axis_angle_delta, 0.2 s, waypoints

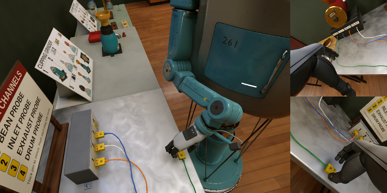R 353 -21 43, -4 -6 -100, 83 -56 0, 40, tips 15 19 125, 21 73 126, 4 75 126. L 428 221 245, 0 0 -100, -100 0 0, 96, tips 15 12 123, 21 -106 124, 4 -106 125. Base. Camera 595 96 600, -46 -53 -72, -69 72 -9

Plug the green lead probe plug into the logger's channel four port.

right position: -0.1 0.0 -2.7; rotation: 0.19 0.01 -0.98 0.8; gripper: 2.5; thumb: 0.0 0.8 0.0; index: 0.0 -1.1 0.0; middle: 0.0 -0.9 0.0
left position: 0.1 0.0 0.0
base: 0.0 0.0 0.0
